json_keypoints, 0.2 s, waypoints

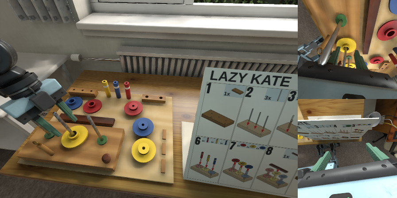R 320 -418 342, 0 0 -100, 0 -100 0, 110. L 450 227 96, -15 -29 -95, 87 -50 1, 44. Base. Head -3 46. Camera 241 -4 408, 69 -3 -72, -5 -100 0
{"right": {"points": [319.7, -417.6, 462.5, 319.8, -352.6, 342.5, 319.9, -482.6, 342.5]}, "left": {"points": [468.3, 262.0, 209.8, 477.5, 211.6, 96.7, 422.1, 243.3, 96.0]}, "base": [0.0, 0.0, 0.000], "head": [-0.049, 0.807]}

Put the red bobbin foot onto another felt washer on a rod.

{"right": {"points": [320.0, -417.7, 462.4, 320.0, -352.7, 342.4, 320.1, -482.7, 342.4]}, "left": {"points": [504.7, 268.1, 236.6, 511.1, 217.6, 123.4, 456.9, 251.1, 123.3]}, "base": [0.0, 0.1, 0.000]}
